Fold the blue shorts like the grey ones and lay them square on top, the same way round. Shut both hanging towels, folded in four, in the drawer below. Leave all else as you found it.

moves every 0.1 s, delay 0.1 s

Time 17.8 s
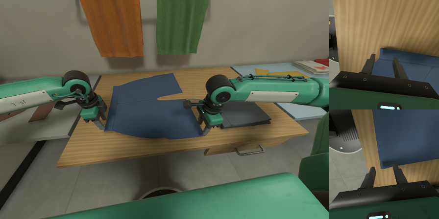C546 R540606318500600500481500598046e633551308 L425606325500600500481500598046e350547271 E491546

hold
L501499500500500500500
R500500499 L501500500
R499503500 L501504500
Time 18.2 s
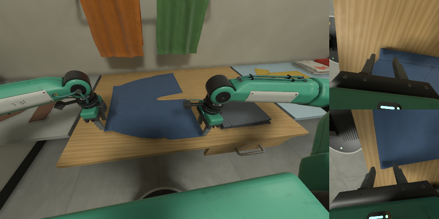C546 R540606318500600500481500598046e632551308 L426606325500600500481500598046e350547271 E491546

R498508500 L502508500
R497513501 L503513501
R497517501 L503516501
R498518500 L502518501
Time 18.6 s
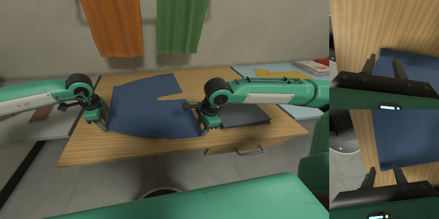C546 R539611319500600500481500598046e631553310 L426611326500600500481500598046e350549273 E491546

R500518499 L501518500e501505503
R500514499500500500500 L500514499
R500510499 L500510499
R500505499
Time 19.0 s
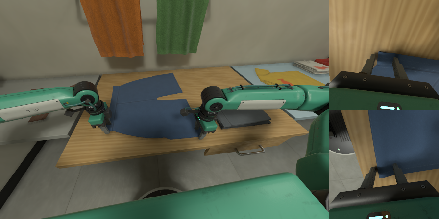C546 R539617319500600500481500598045e631556310 L427617326500600500481500598045e351551274 E491546

L500505499
hold
hold
R500504499498500500497 L500505499498500500497
L500504499
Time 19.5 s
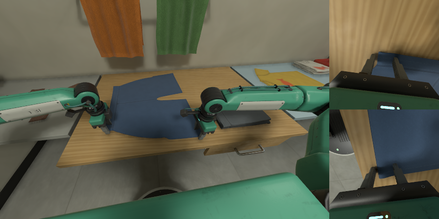C546 R539618320500600501481499598045e631557311 L427618327500600502481498598045e351551274 E491546

R500504499499500500497 L500504498498500500497
hold
R500504498498500499497 L500504497499500500497
hold
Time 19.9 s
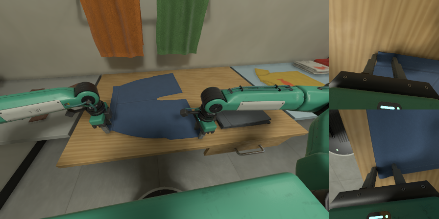C546 R539617320499600502481498598037e631556311 L427617327500600502481498598037e351551274 E491546

R501504498498500500497 L500504497498500499497
hold
R501504497499500500497 L500504497498501500497
hold
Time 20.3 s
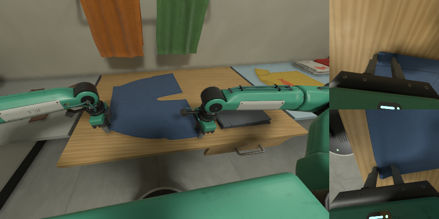C546 R539617320499600501482499598033e631556310 L427617327500600502481498598032e351551274 E491546

R500504498498500499497 L500504497498500500497
hold
R501504498498499500497 L500504497498500500497
hold
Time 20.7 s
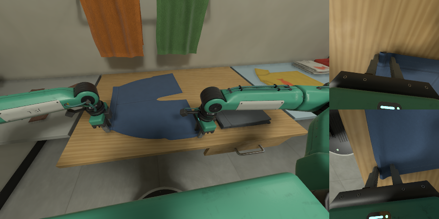C546 R539617320500600501481499598029e631556310 L427617327500600502481498598028e351551274 E491546

L500504497499500500497
hold
L500504498498500500497
hold
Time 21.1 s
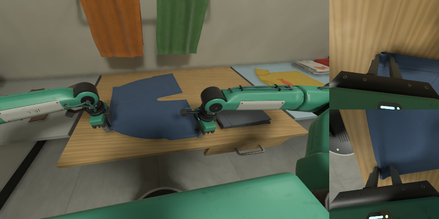C546 R539617320499600501481499598029e631556310 L427617327500600502481498598023e351551274 E491546

L500504497498500500497
hold
L500504497499500500497
hold
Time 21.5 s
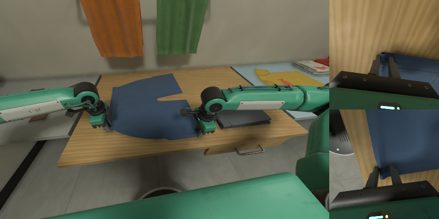C546 R539617320499600501481499598029e631557310 L427617327500600501481499598018e351551274 E491546

L500504498498500500497
hold
L500505498499500500497
hold
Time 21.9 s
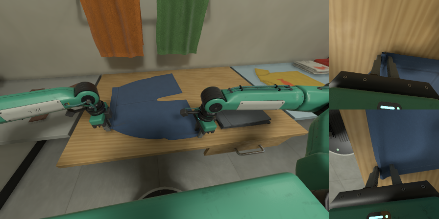C546 R539617320499600501481499598029e631557310 L427617327500600501481499598015e351551274 E491546

R500504498499501499497
R500504498499501499496 L499504498
R501503499499500500500
R501503499
